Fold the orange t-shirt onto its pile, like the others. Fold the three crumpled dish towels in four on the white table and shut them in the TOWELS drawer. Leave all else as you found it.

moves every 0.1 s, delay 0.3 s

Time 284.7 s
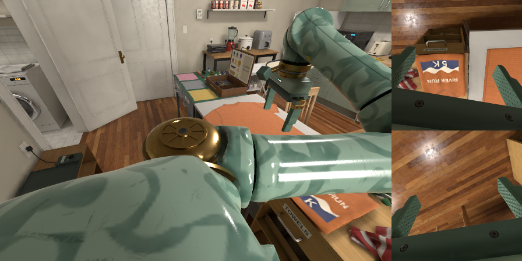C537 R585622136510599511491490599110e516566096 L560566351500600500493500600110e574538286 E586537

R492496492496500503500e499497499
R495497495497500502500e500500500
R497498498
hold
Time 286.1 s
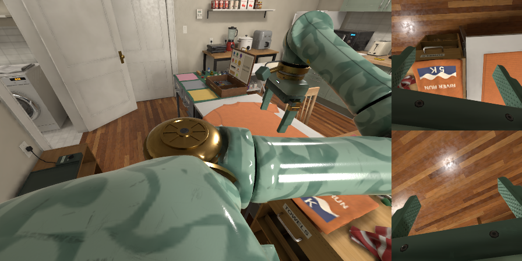C537 R578618130500600500494500600110e514564095 L557568352493600502494498600110e574540287 E586537

L468505513508504520500e498528500
L465502514509504522500e496531502
L462498516509504525500e495534501
L461493518511505528500e493537500
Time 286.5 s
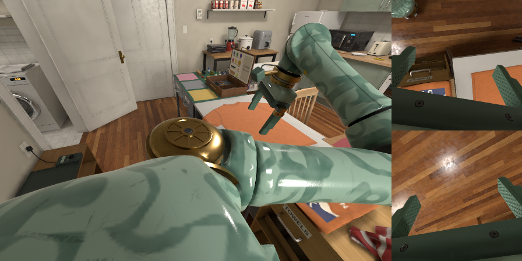C537 R578618130500600500494500600110e514564095 L546571356471595511499488599110e574547287 E586537

L462488519512506530500e490540500
L465481520513507532500e487542500
L469473520514509533500e483543500
L475466521515510534500e480544500
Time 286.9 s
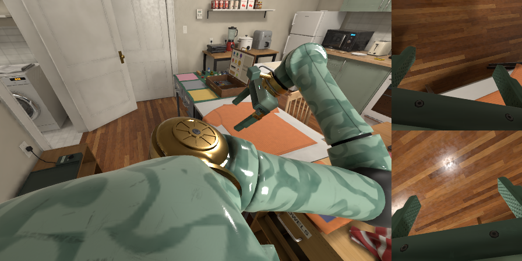C537 R578618130500600500494500600110e514564095 L530570363441576527513476596110e572561287 E586537

L483460521516512536500e477544501
L494454520517513537500e474542502
L506448518518515537500e472539504
L518444515518517536500e471535506
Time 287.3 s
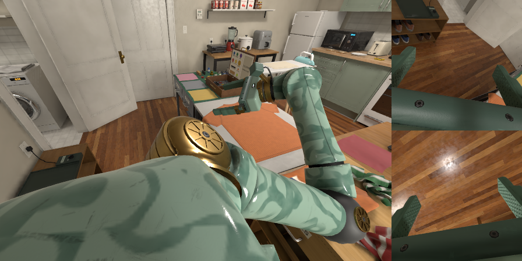C537 R578618130500600500494500600110e514564095 L519558372419534548539469587110e566578288 E586537

L530443511519518536500e472532509
L542443504520519536500e472529511
L553446496520520536500e472526513
L561450487521521536500e472522514
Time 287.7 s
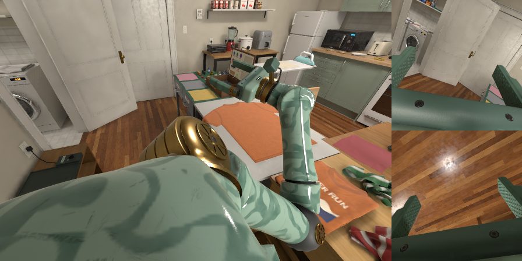C537 R578619130500600500494500600110e514564095 L523536380429478567571479567110e555594289 E586537

L568457477522521537500e472520516
L573467467522521537500
L573478458523521537500
L569489452524521536500
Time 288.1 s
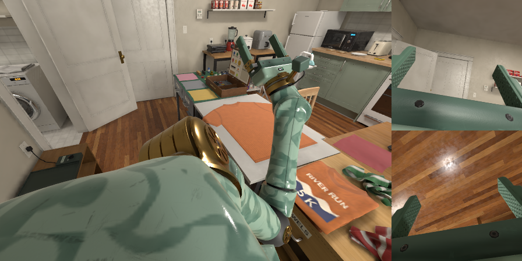C537 R578618130500600500494500600110e514564095 L546514377474432568591505540110e545604294 E586537

L561499450524519535500e473510526
L549507452524517533500e476506529
L537511456524516531500e478502533
L523512462524514528500e480498537
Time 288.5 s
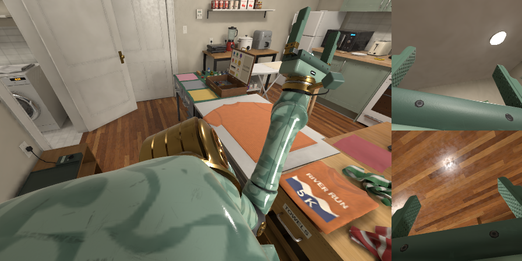C537 R578618130500600500494500600110e514564095 L575506359533415541588543521110e534610301 E586537

L511513468525512526500e481493540
L503514472525509525500e483489542
L500517475526508525500e484485544
L500523476527507526500e483481544
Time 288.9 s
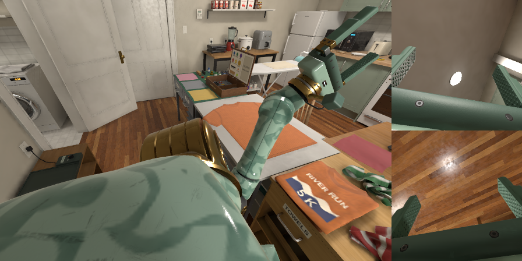C537 R578618130500600500494500600110e514564095 L589511341571430503568570523110e525612313 E586537

L503533475530506529500e480476546
L509549475531507533500e478472546
L514566477531508536500e476469544
L515581482530508538500e476466540
